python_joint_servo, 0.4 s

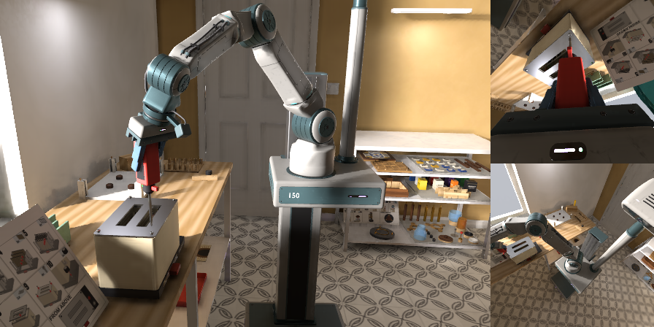R joints 57 36 25 82 -41 70 106, 439 -450 364, -24 -33 -91, 81 -59 0, 42. Torso joints 599. Base. Camera 1295 -211 623, -96 -1 -29, -1 100 1
arm.servo_j([0.995, 0.620, 0.431, 1.433, -0.721, 1.230, 1.852])
arm.gripper.move(0.042)
torso.move(0.599)
base.move(0.000, 0.000, 0.000)

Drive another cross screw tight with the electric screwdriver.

arm.servo_j([0.996, 0.623, 0.427, 1.442, -0.723, 1.218, 1.856])
arm.gripper.move(0.032)
base.move(0.000, 0.000, 0.001)
